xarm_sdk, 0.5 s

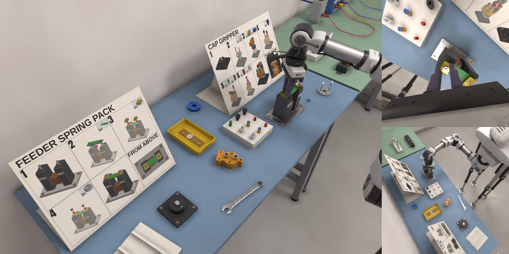R 674 -251 1018, 0 0 -100, 73 -69 0, 20. Base. Camera 305 697 1736, 48 -53 -69, -74 -67 0
arm.set_servo_cartesian([674.0, -250.9, 1017.7, -180.0, 0.0, 46.7])
arm.set_gripper_position(156)
base.move(0.0, 0.0, 0.0)

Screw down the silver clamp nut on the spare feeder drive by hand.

arm.set_servo_cartesian([674.1, -250.9, 1017.6, -180.0, 0.0, 112.2])
